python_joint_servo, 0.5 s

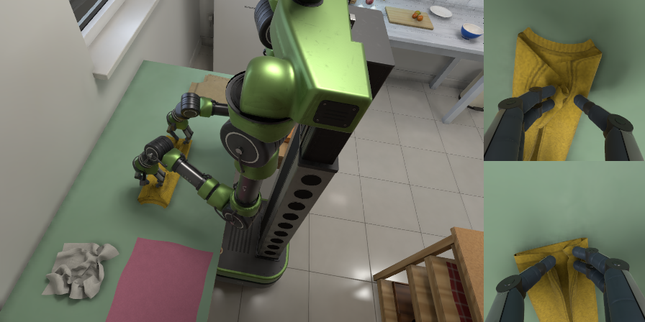R joints -16 -17 119 -14 -68 -156, 398 -154 173, -6 0 -100, -99 11 6, 25, tips 0 -22 145, 12 20 147, -12 20 146. L joints -24 -7 110 -19 -71 -148, 445 89 176, -5 -1 -100, 99 11 -5, 27, tips 0 23 146, 12 -22 147, -12 -22 147. Torso joints 633. Base. Camera 92 625 1190, 2 -58 -82, -98 -16 9
right.servo_j([-0.278, -0.292, 2.071, -0.250, -1.193, -2.730])
right.gripper.move(0.025)
right.move_thumb(0.000, -0.022, 0.145)
right.move_index(0.012, 0.020, 0.147)
right.move_middle(-0.012, 0.020, 0.146)
left.servo_j([-0.424, -0.117, 1.924, -0.327, -1.247, -2.591])
left.gripper.move(0.027)
left.move_thumb(0.000, 0.023, 0.146)
left.move_index(0.012, -0.022, 0.147)
left.move_middle(-0.012, -0.022, 0.147)
torso.move(0.633)
base.move(0.000, 0.000, 0.000)

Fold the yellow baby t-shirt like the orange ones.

right.servo_j([-0.307, -0.330, 2.078, -0.339, -1.057, -2.650])
right.gripper.move(0.026)
right.move_index(0.012, 0.021, 0.147)
right.move_middle(-0.012, 0.021, 0.146)
left.servo_j([-0.434, -0.118, 1.900, -0.414, -1.132, -2.533])
left.gripper.move(0.032)
left.move_thumb(0.000, 0.025, 0.146)
left.move_index(0.012, -0.024, 0.147)
left.move_middle(-0.012, -0.024, 0.147)
